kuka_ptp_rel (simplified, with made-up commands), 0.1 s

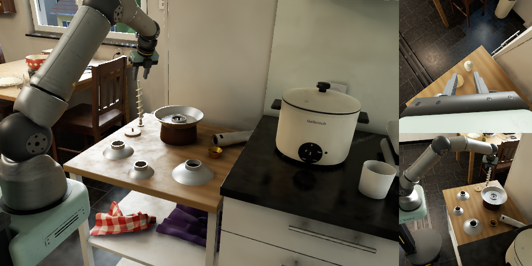R joints 14 39 25 75 7 53 -57, 699 97 1067, 23 38 -90, 84 -54 -1, 38. Torso joints 533. Base. Camera -418 -610 1411, 85 32 -42, 37 -93 4

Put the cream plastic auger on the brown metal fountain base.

PTP_REL {A1 -0.90, A2 1.22, A3 0.00, A4 -2.10, A5 -0.49, A6 0.78, A7 -0.32}
